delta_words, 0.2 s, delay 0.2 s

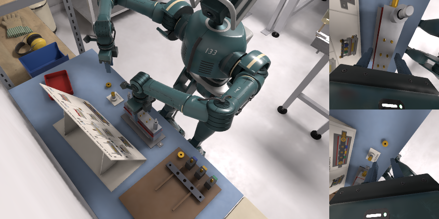R -201 826 775, -1 100 -1, 7 1 100, 36. L -42 873 554, 1 100 0, 74 -1 67, 62. Base. Camera 984, 5 83 55, 100 -6 0

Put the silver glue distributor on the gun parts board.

R right 0 L right 1 down 17 tipaway 0 close 27
